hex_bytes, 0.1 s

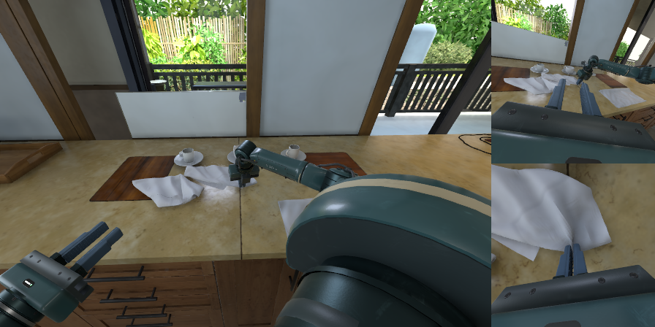R -15 511 612, -8 94 33, 97 0 25, 4. L -263 307 224, 36 0 93, 93 -1 -36, 29. Head -47 34. Camera 527, 0 55 83, 100 0 0

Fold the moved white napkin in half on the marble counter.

81A7FD7C3804813803F3B800800800800800800BD5800800
